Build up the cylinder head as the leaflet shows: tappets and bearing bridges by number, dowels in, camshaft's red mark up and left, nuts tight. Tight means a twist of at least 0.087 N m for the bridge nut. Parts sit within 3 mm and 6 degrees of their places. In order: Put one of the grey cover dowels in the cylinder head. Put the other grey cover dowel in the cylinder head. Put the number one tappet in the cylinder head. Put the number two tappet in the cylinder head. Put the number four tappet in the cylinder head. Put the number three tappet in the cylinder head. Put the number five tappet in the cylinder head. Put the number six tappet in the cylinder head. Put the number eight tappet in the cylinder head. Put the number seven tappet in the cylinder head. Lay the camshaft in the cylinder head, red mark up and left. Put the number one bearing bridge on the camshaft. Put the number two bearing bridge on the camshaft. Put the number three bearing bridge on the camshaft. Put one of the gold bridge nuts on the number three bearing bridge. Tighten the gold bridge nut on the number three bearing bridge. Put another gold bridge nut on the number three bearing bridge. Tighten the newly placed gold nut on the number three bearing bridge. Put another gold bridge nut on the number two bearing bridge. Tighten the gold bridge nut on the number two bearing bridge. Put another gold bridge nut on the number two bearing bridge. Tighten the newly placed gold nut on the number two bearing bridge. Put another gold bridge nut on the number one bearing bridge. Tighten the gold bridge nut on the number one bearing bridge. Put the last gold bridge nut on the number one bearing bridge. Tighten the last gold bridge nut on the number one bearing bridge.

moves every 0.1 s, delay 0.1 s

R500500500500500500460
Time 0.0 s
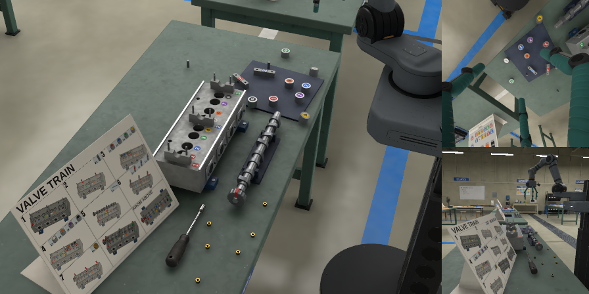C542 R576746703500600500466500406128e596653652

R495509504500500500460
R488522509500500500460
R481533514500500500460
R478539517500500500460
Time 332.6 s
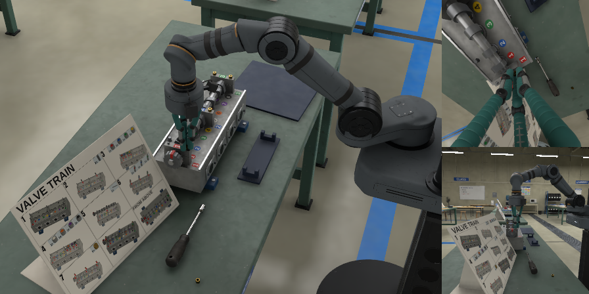C542 R476788577500600500592500461008e533701570

R501499500500556500500
R501499500500557500500
R501499500500557500500
R501499500500556500500e500508495
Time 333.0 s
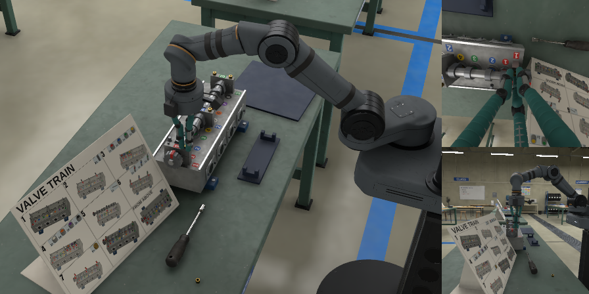C542 R476788577500600500530500404008e533702568

R501499500500556500500
R501499500500556500500
R501499500500556500500
R501499500500557500500
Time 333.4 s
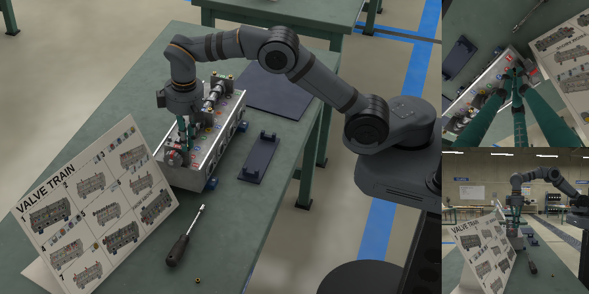C542 R476789577500600500447500415008e533705567

R501499500500557500500e500509496
R501499500500556500500
R501499500500556500500
R501499500500557500500
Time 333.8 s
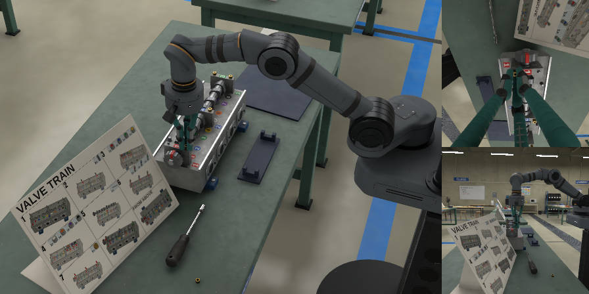C542 R476789577500600499401500487008e534709565

R501499500501556500500
R501499500500556499500
R501499500500557500500e499511498
R501499500500556500500
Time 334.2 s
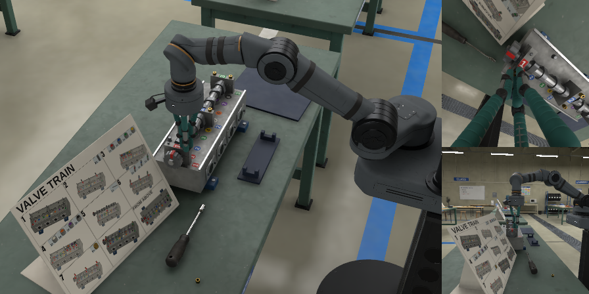C542 R476789577501600499419501559008e534711565

R501499500501554500500
R501499500500543500500
R501499500500529500500
R501499500500516500500
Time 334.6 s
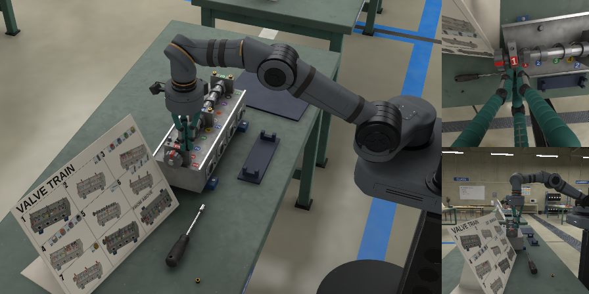C542 R476789577500600500482500598008e534715564

hold
hold
R501499500500499499510
R501499500500499499508
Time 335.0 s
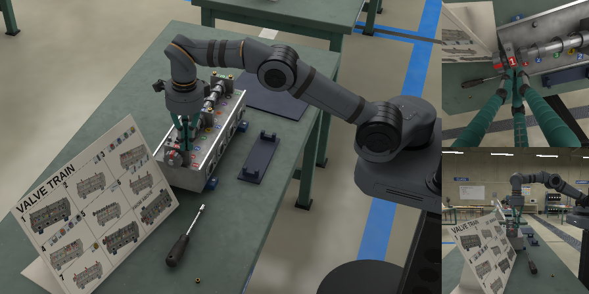C542 R476789577500600500487500599009e534715564

R501499500500500500500
R500500500
R500500500500497500500
R499501500500485500500
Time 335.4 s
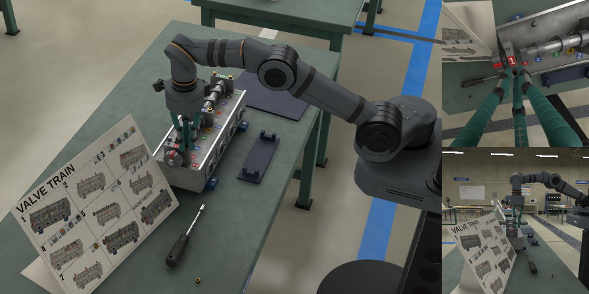C542 R477788577501600500485500599016e534715564

R499500500500471500500
R500500500500457500500
R500500500500448500500e500493501
R500500500500445500500
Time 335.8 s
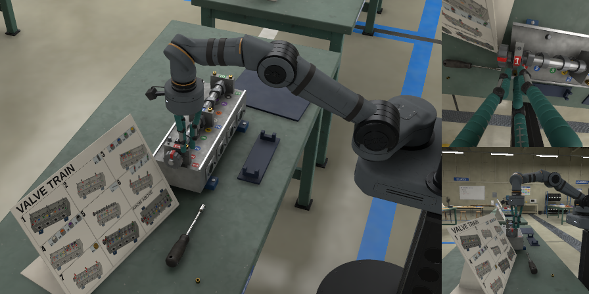C542 R476788577501600500431500573016e533712564

R500500500500443500500
R500500500500443500500
R500499500499444500500e500493503
R500500500499444500500
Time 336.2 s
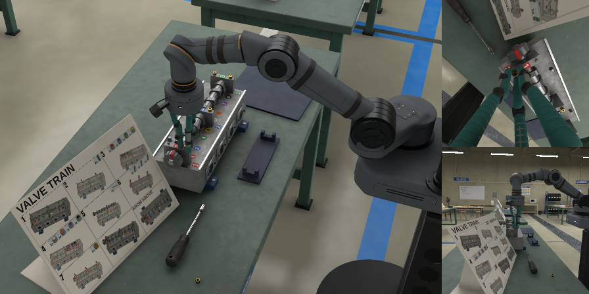C542 R477788577501600500400501505016e534709565

R500500500500444500500
R500500500500443500500
R500500500500443500500e499496502
R500500500500444500500
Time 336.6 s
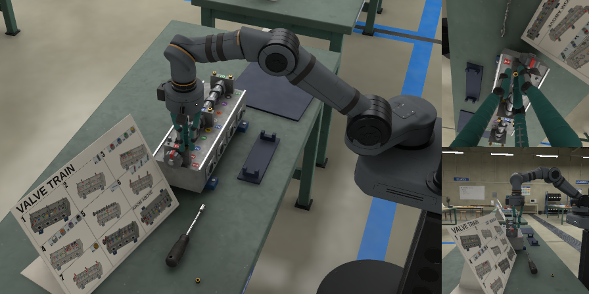C542 R476788577500600500440501420016e533706566

R501500500500444500500
R500500501499444500500
R500500500499444499500
R500500500500443500500
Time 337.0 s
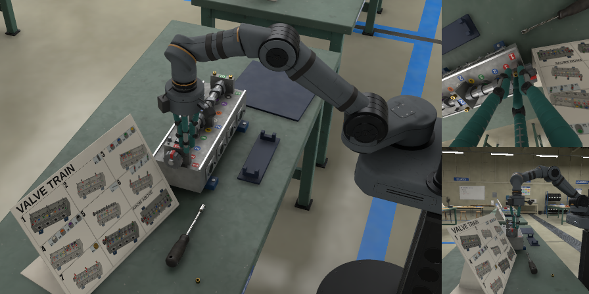C542 R477788577501600500522500402016e533703568

R500500500500443500500
R500500500500444500500e499498503
R500500500500444500500
R500500499500444500500
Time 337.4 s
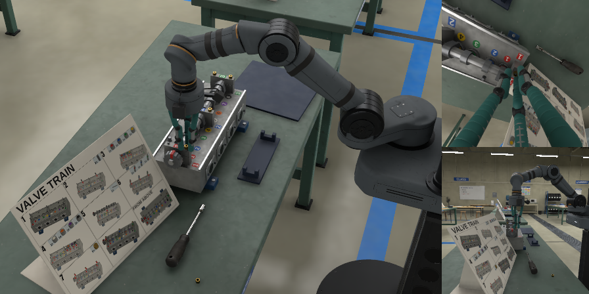C542 R477789577500600500589500454016e533701569

R500500500500444500500
R500500501500443499500
R500500500500445499500
R500500500499457500500
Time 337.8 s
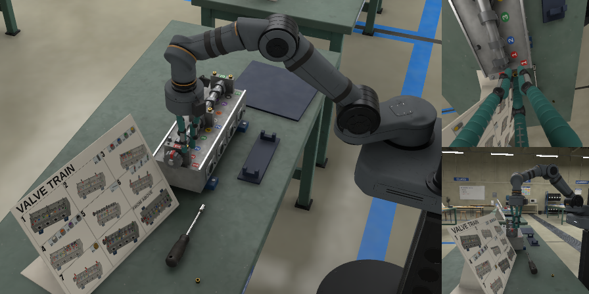C542 R476789577501600500593499537016e533699572

R500500500499471500483
R500499500500485500500
hold
hold
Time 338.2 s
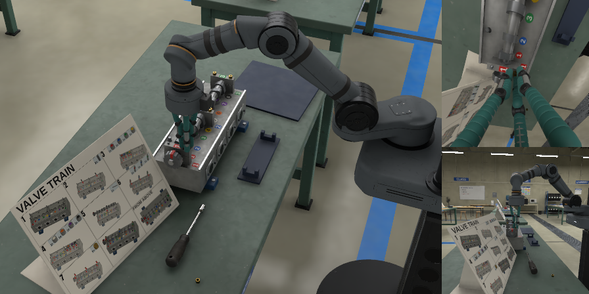C542 R476788577501600500579499561010e533698573

R501500500
R501500500500500500500
hold
hold
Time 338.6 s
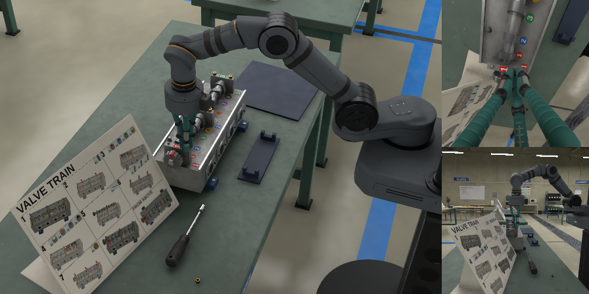C542 R476788577501600500579500561008e533698573

R501500500500503500500e500501496
R501500500500515500500
R501500500500529500500
R501500500500543500500
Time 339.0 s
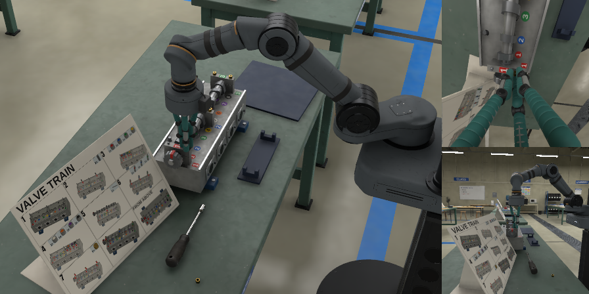C542 R476788577500600500588500548008e533699572

R501500500500552500500
R501500500500556500500
R501500500500557499500
R501500500500557499500e500508494
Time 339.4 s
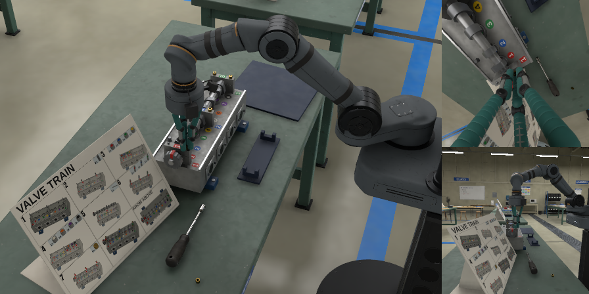C542 R476788577501600500592500461008e533700570

R501500500500556500500
R501500500500556500500
R501500500500557500500
R501500500500557500500
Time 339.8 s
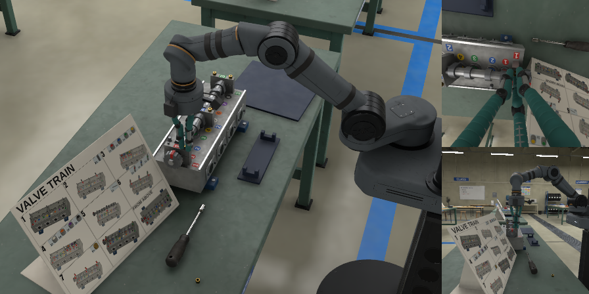C542 R476789577501600500530500405008e533703568

R501500500500556500500
R501500500500556500500
R501500500500557500500e501509495
R501500500500557500500
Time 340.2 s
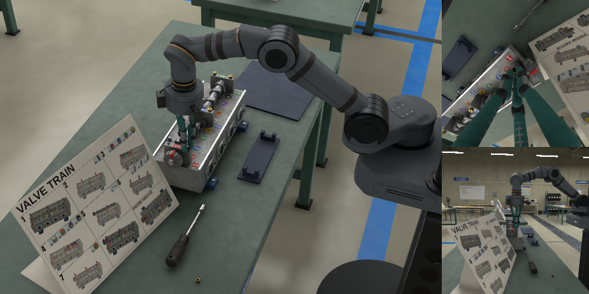C542 R476789577500600500456500410008e533704567

R501500500500556500500
R501500500500556500500
R501500500500556499500
R501500500500556499500
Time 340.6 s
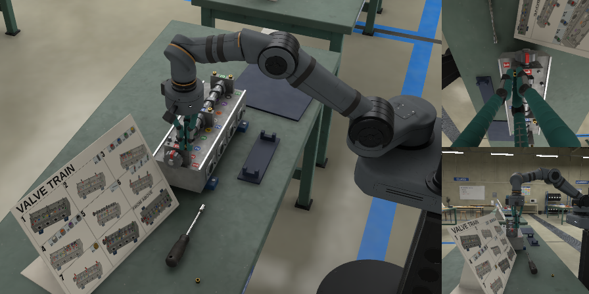C542 R476789577500600500401500486008e533708566

R501500500500557500500e501509497
R501500500501556500500
R501500500501556500500
R501500500500557500500
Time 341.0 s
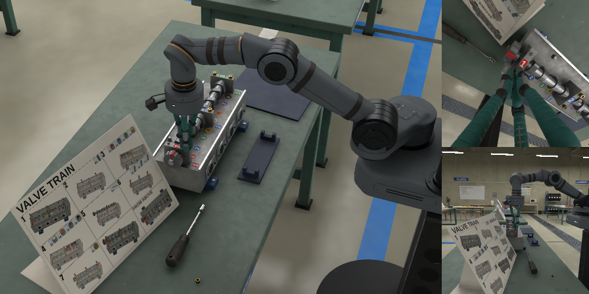C542 R476789577500600500426500567008e534712564

R501500500500554500500e499512498
R501500500500543499500
R501500500500530500500
R501500500500515500500
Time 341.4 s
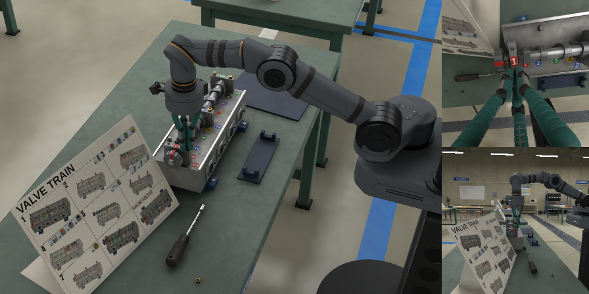C542 R476789577500600500483500599008e534716564

hold
R501500500500500499500
hold
hold
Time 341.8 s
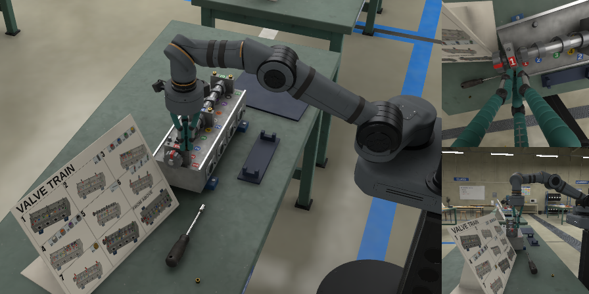C542 R476789577500600500487500599008e533716564

R501500500500500500510
R501500500500500500508
hold
hold
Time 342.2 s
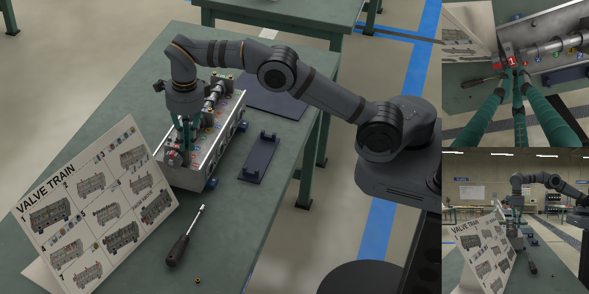C542 R477789577500600500487500599016e534716564

R500500500500497500500
R500500500500485500500
R500500500500470500500
R500500500500457500500
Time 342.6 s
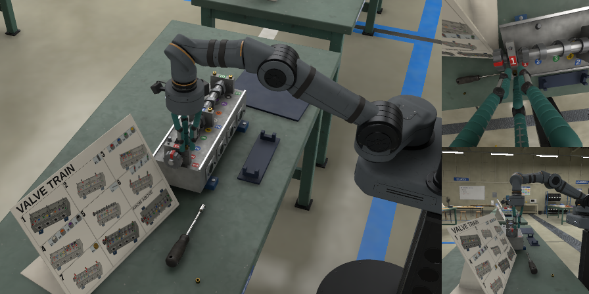C542 R477789577500600500471500596016e534715564

R499499501500448500500
R500499500500444500500
R500500500500444500500
R500500500500444500500e501494501
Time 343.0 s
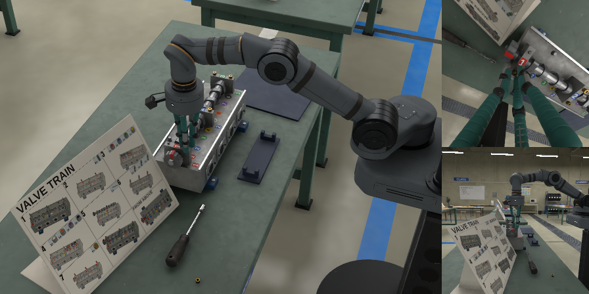C542 R477789577501600500407501537016e534710565

R500500500500444500500
R500500500499444500500
R500500500499444500500
R500500500500444500500
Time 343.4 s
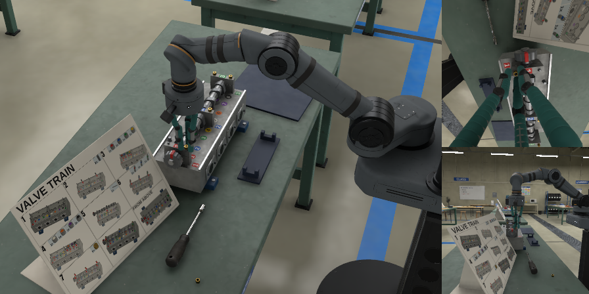C542 R477789577501600500412501453016e533707566

R500500500500443500500
R500500500500443500500e498495503
R500500501499444500500
R500500500499444500500
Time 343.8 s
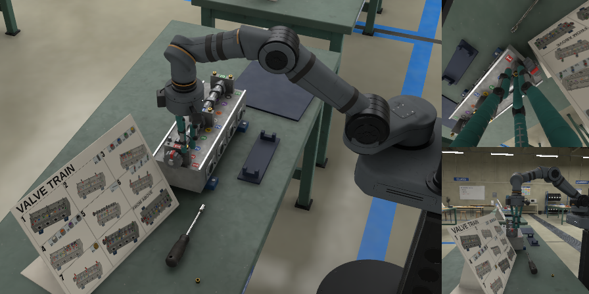C542 R477789577500600500479500402016e533704567

R500500500500444500500
R500500500500443500500e500497502
R500500500500443500500
R500500499500444500500
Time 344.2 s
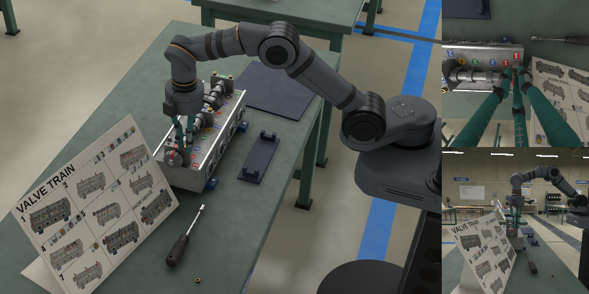C542 R477789577500600500561500421016e533702568

R500500500500444500500
R500500501500444499500
R500500500500444499500
R500500500500443500500
